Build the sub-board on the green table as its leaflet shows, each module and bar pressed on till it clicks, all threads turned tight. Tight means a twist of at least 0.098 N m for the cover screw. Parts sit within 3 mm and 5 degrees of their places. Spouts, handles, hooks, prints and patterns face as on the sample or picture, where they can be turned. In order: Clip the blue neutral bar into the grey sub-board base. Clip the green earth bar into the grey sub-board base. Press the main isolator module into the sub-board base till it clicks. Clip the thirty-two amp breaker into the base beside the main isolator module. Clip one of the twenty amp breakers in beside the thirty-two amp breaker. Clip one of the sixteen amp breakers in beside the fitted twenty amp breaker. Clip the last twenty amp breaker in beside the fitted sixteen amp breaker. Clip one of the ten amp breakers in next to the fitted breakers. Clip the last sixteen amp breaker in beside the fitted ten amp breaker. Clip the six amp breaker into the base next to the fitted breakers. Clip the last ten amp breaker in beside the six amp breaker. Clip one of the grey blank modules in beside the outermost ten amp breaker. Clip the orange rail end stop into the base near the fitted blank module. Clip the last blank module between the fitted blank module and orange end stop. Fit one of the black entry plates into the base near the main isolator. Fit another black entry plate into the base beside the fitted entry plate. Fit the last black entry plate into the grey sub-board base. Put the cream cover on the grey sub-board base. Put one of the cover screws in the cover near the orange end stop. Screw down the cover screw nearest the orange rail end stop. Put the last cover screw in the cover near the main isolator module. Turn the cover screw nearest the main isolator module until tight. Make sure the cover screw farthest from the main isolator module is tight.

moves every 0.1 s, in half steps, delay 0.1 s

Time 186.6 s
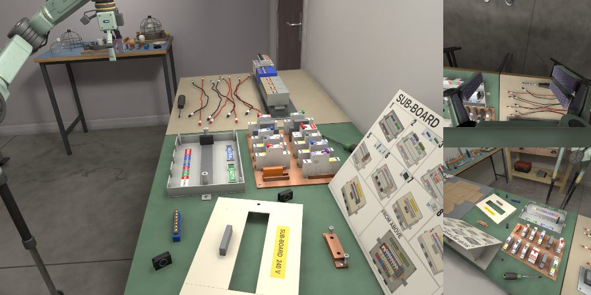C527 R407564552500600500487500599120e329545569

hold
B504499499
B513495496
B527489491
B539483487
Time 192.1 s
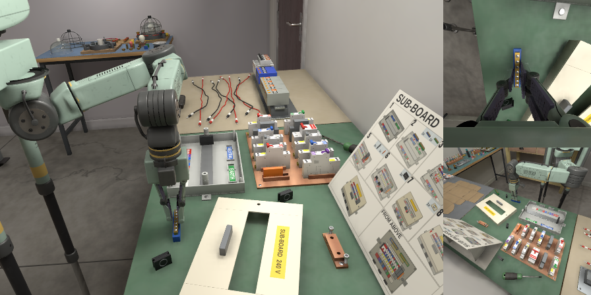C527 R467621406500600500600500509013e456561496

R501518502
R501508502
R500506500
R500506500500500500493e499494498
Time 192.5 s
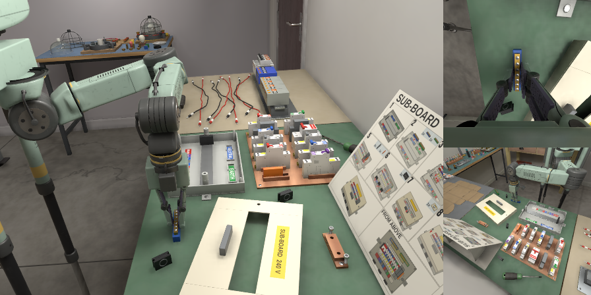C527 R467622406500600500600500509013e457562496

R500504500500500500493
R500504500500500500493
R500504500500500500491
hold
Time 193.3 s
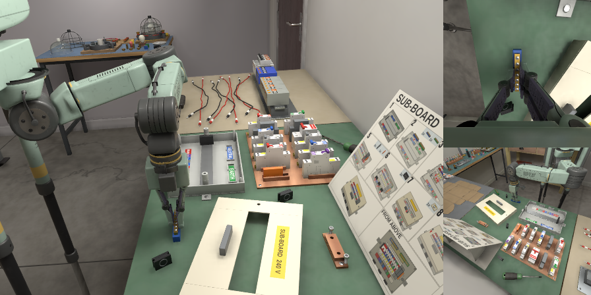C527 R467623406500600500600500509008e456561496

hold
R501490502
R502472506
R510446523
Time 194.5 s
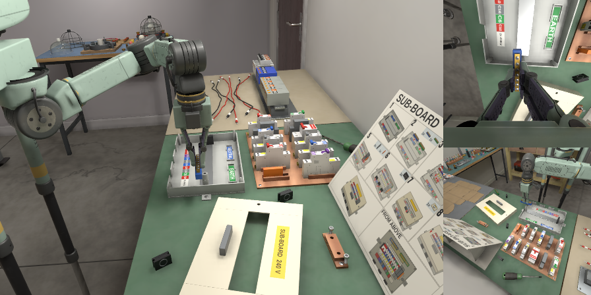C527 R482604444500600499600500506008e439558522

R546506614503502500500e456516549
R545508609500502500500e459514541
R543510611500504500500e461516537
R543514611e467520532
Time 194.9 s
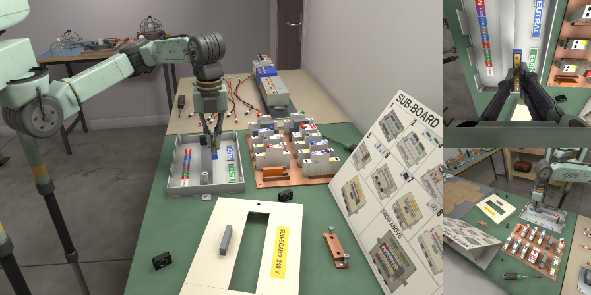C527 R491605468500600499600500504008e430562532

R542518606502502499500e468516528
R535528589502502499500
R526536570
R516542539
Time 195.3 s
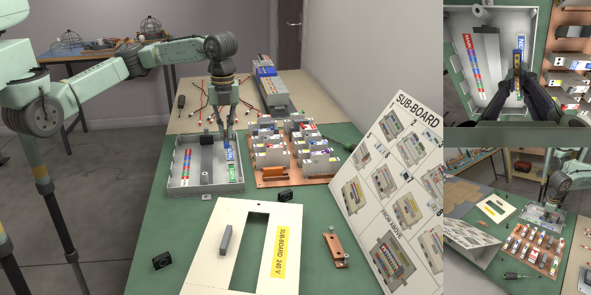C527 R498611487500600499600500502008e425566537

R507542515
R501528502
R500514500
hold
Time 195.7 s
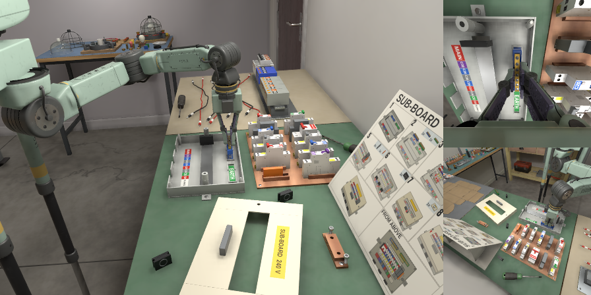C527 R499617489500600500600500502008e424570538

hold
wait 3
R500504500
R500510500
R500514500
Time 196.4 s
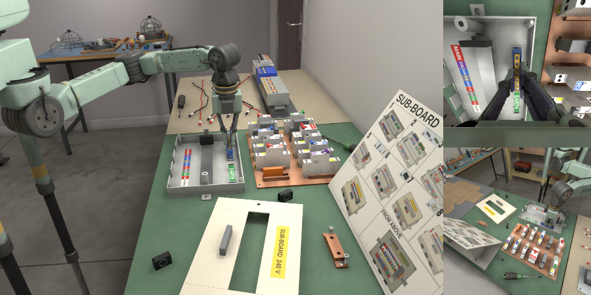C527 R499618489500600500600500502008e424570538

R500512500
R500510500
R500508500e500500500
R500508500e500498500
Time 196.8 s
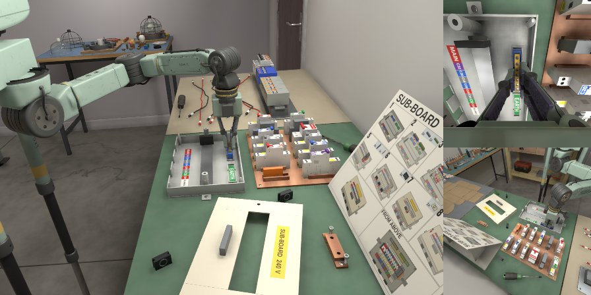C527 R499620489500600500600500502008e424571538

R500506500e500500500
R500506500
hold
hold
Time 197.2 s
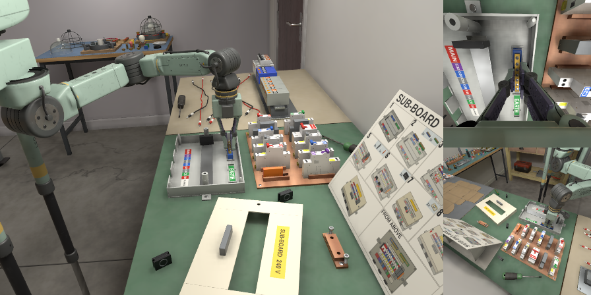C527 R499620489500600499600500502008e424572538

R499504498
R500502497
hold
R503502500
hold
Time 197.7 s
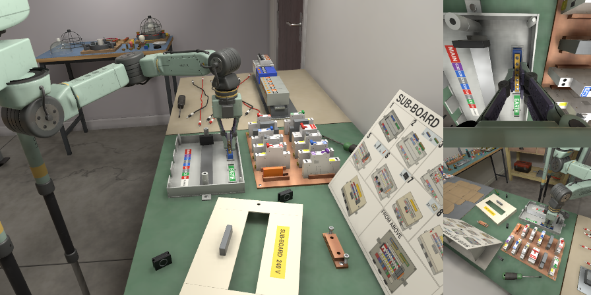C527 R499620489500600500600500502008e424571538

R503502503
R500502503
hold
R497502503
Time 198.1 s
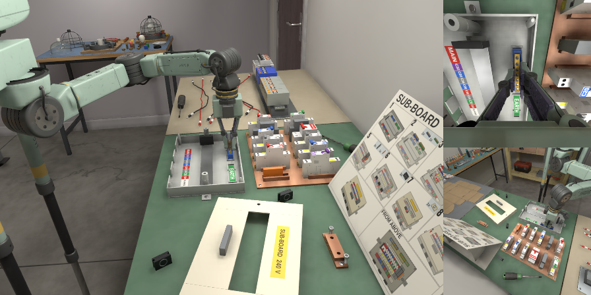C527 R499620489500600499600500502008e424571538

R496502501
R497502497
R499500496
hold
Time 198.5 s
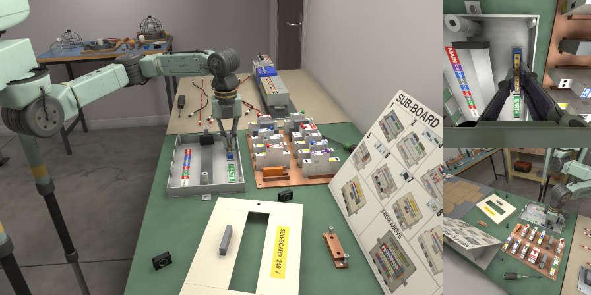C527 R499621489501600500600499502008e424572538

R502500496
R500500497
R500502500
hold
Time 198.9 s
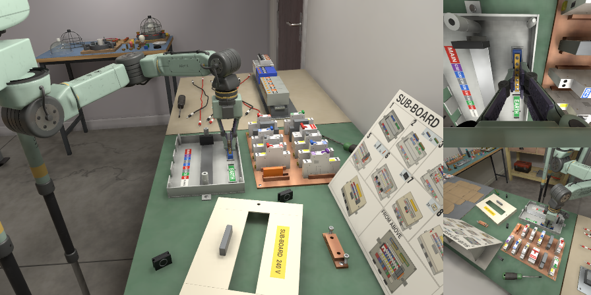C527 R499621489500600500600500502008e424572538

hold
hold
R499506498
R499510498
R500516500
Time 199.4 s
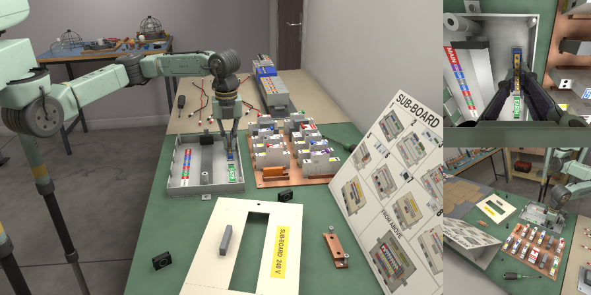C527 R499621489500600500600499502008e424572538

R500522500
R500526500
R500530500
R500532500
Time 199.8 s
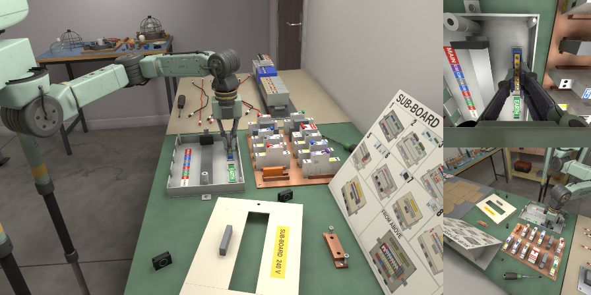C527 R499621489501600500600499502008e424572538

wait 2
R500520500e500500500
R500510500500502503508
R500502500
R499498498
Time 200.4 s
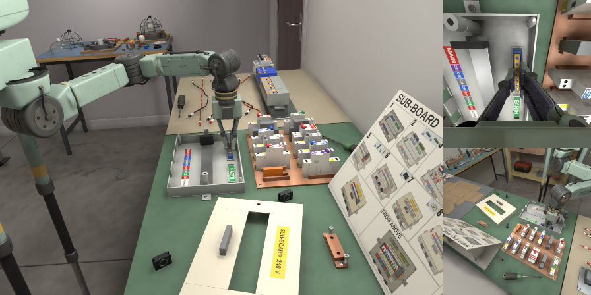C527 R499621489500600500600500502008e424571538

hold
hold
R500498500
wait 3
R499500498500500500490
hold
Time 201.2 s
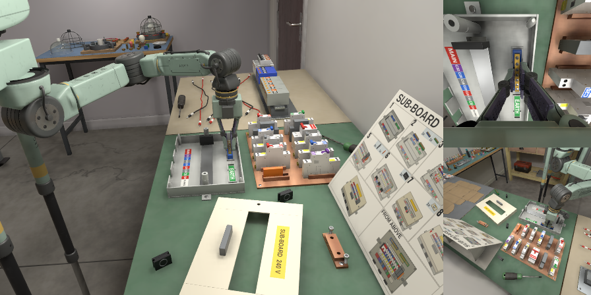C527 R499621489500600500600500501008e424571538

hold
hold
hold
hold
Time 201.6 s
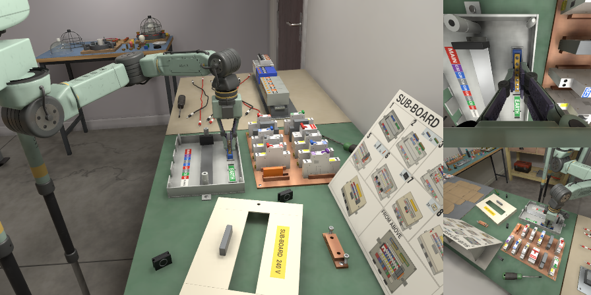C527 R499621489500600500600500501008e424571538

R500496500
R500490500
R500484500
R500482500
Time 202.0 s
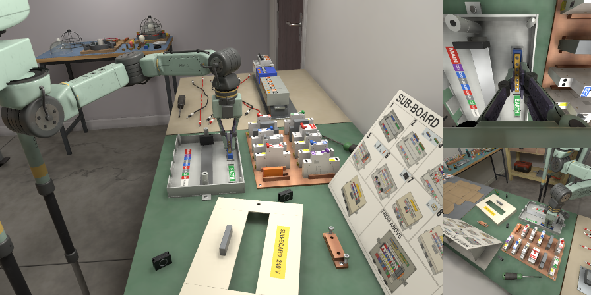C527 R499619489500600500600500501008e424571538

R500486500
R500492500
hold
hold
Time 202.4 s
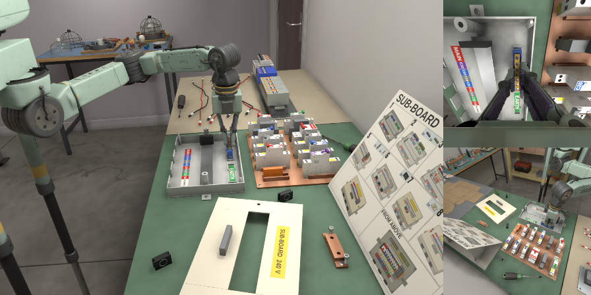C527 R499617489500600500600500501008e424570537

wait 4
R500504500
R500510500
R500512500
R500512500
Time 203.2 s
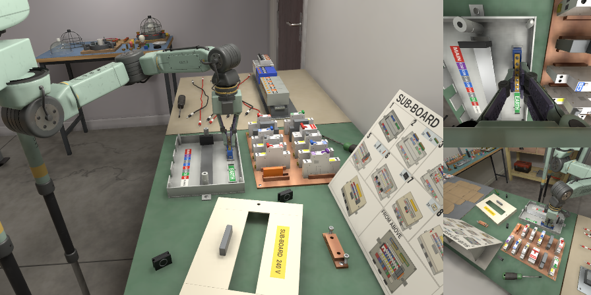C527 R499618489500600500600500501008e424571538

R500510500
R500510500
R500508500
R500506500
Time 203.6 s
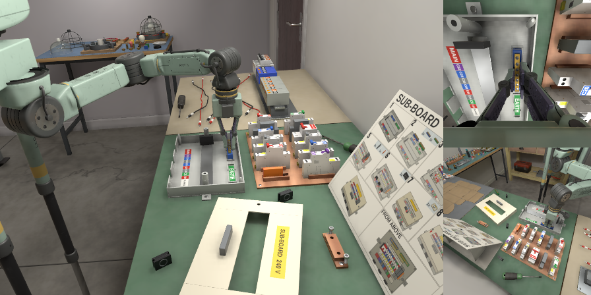C527 R499620489500600500600500501008e424572538

R500506500
hold
hold
R502504499
R500502497
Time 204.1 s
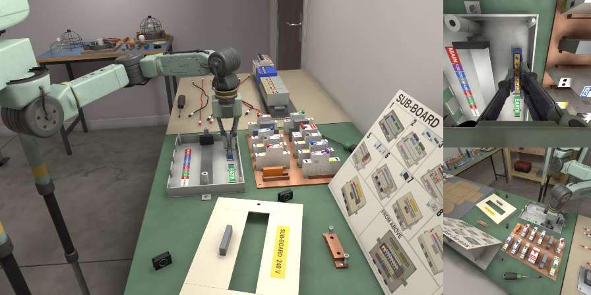C527 R499620489500600499600500501008e424572538

R502502499
hold
R503502500
R501502502
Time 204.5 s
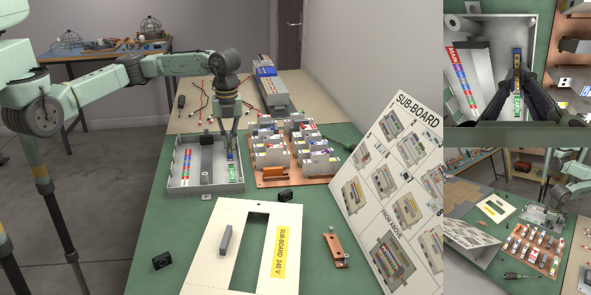C527 R499620489500600500600500501008e424572538

R500502503
hold
R497502503
R497500500
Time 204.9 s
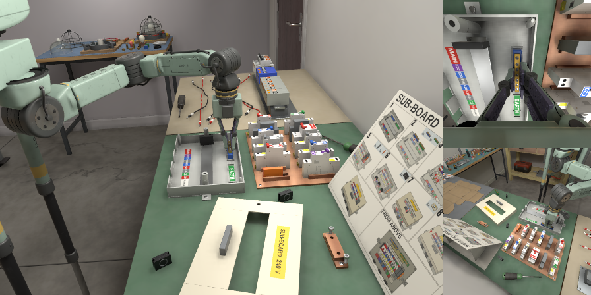C527 R499621489500600500600500501008e424572538

R497500497
Re502494499
R499500496
R500500497
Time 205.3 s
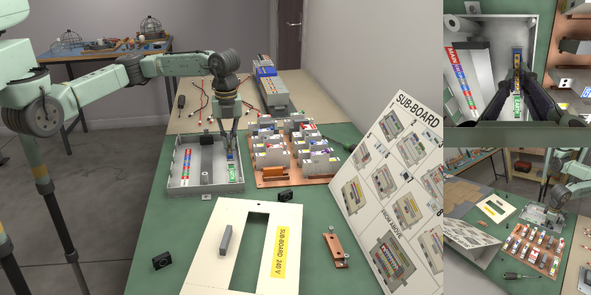C527 R499621489500600500600500501008e424571538

hold
R500502500
hold
hold
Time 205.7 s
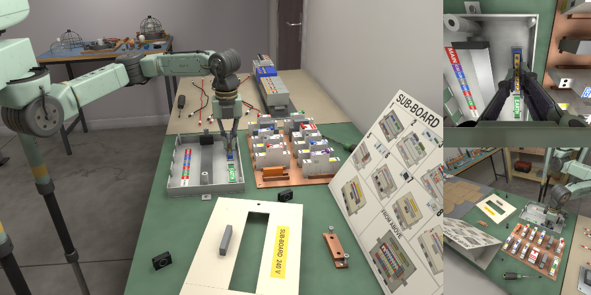C527 R499621489500600500600500501008e424571538

hold
R500506500
R500510500
R500518500
R500524500
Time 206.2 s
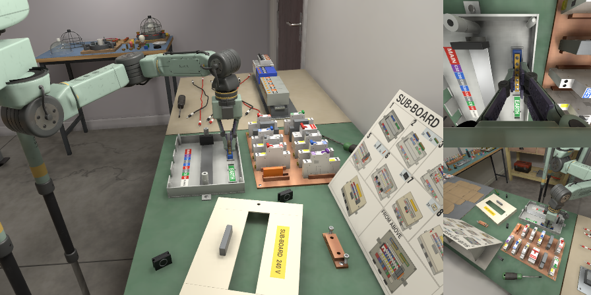C527 R499621489500600500600500501008e424572538

R500530500
R500534500
hold
R500536500
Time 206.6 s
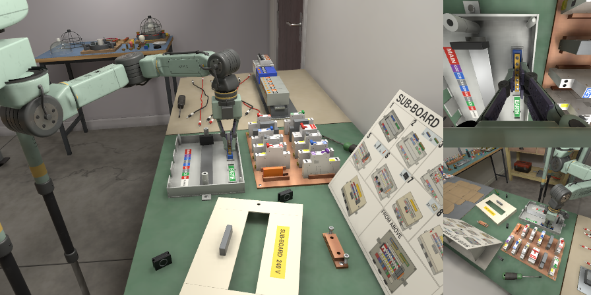C527 R499621489501600500600499501008e424572538

hold
hold
R500520500
R500510500500498503508
R499502498e502496499
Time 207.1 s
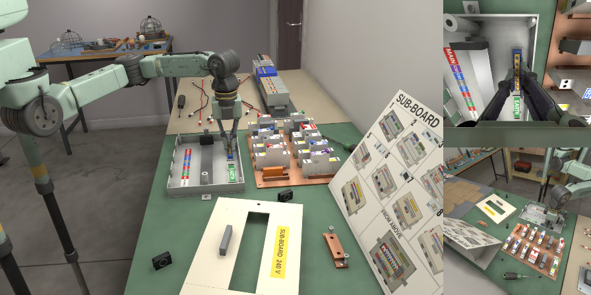C527 R499621489501600500600499501008e424572538

R499498498e502494499
Re502494499
R499496498
hold
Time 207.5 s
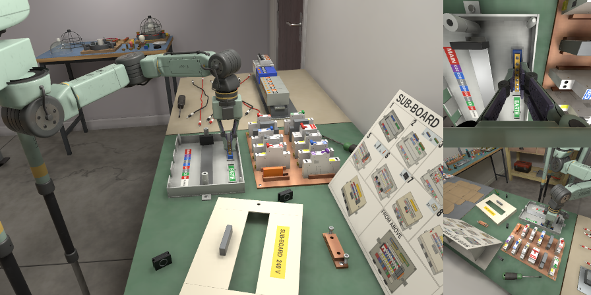C527 R499621489500600500600500502008e424572538

hold
R499496498500500500510
R499496498500500500508
R500498500
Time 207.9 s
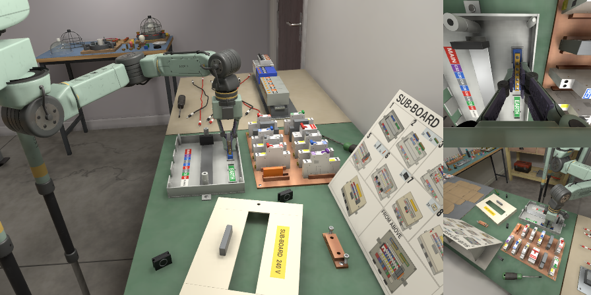C527 R499621489500600500600500502016e424571538

hold
hold
hold
R498486494
R496472483500502500505
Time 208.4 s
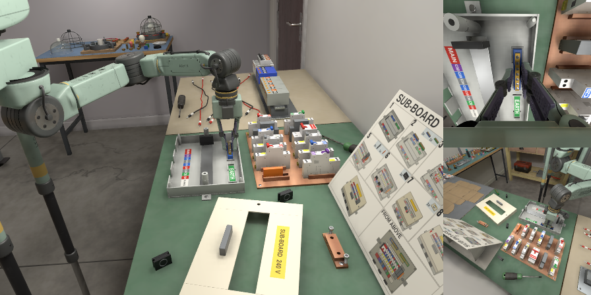C527 R499621489500600500600500502016e424571538

R486460451500506500500
R479458421500510500500e524472479
R472462395500512500500e535472470
R467472386500512500500e541480465
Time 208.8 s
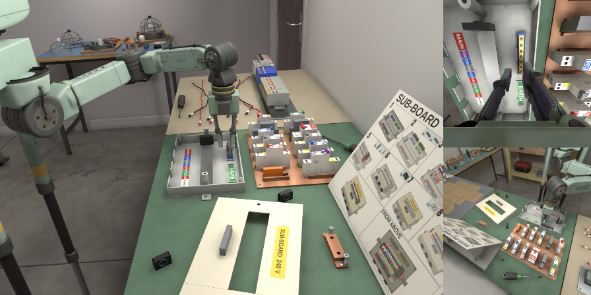C527 R496613477500600500600500497021e429566534

R466480379498514501500e548482455
R467486380498514501500e550486451
R466490376498514501500e555486441
R466492379500512500500e554486437
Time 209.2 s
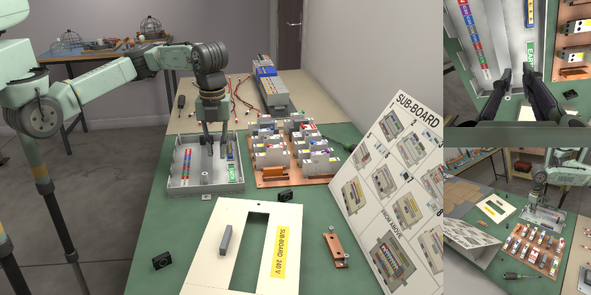C527 R489609452500600500599500487021e439562523

R466494379500512500500e555486429
R466496379498514501500e554488421
R466496379498514501500e551490416
R466498379499514498500e547490411
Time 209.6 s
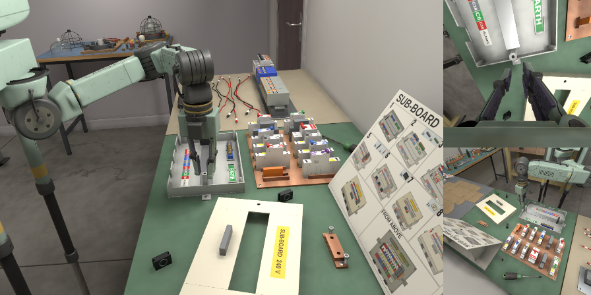C527 R482607426500600501597500478021e451559507

R464498377499514498500e543492407
R466500379498514501500e538492401
R467500377498514501500e534494393
R467502377500512500500e527496391
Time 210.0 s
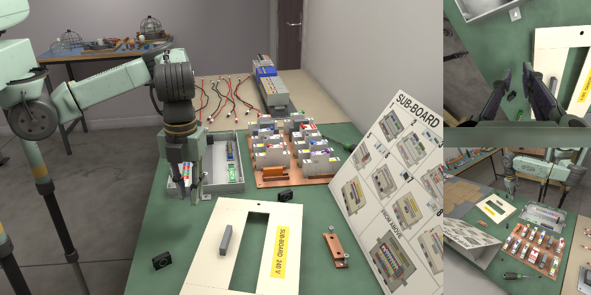C527 R475607401500600500595501468021e459558486

R464502377499512498500e521500387
R464504377499514498500e512500386
R467508380499514498500e504498385
R468510382497514500500e498504388
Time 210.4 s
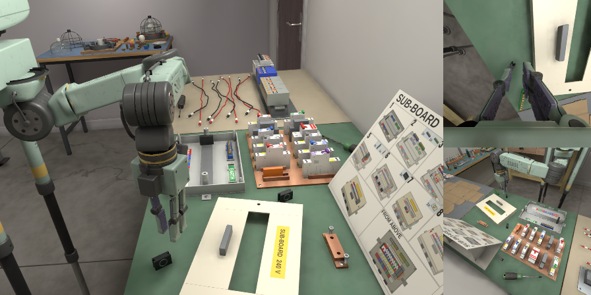C527 R467608375500600501591501459021e462557461

R467514383497512500500e492512387
R469520394499512498500e486512398
R477528419499510498500e487514424
R488532450
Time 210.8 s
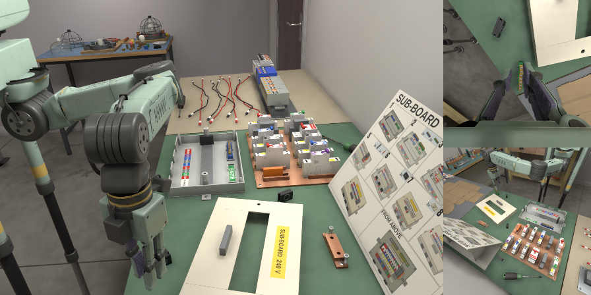C527 R460611352500600501587500451021e460559440

R496526477497502500500
R501518492
R502510499
hold
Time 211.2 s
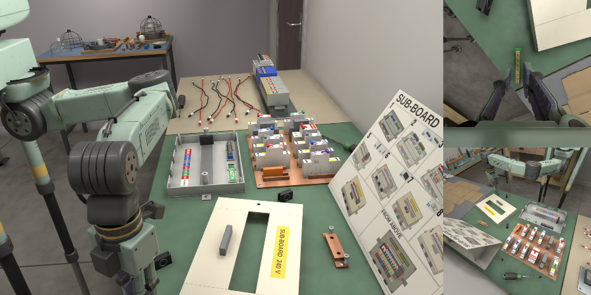C527 R460616347500600500586500449021e459562437

hold
hold
R500506500500500500492
R500516500
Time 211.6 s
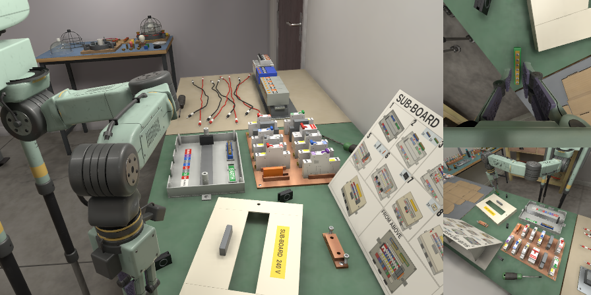C527 R460617347500600500586500449020e460562437

R500526500
R500528500
R500524500
R500516500
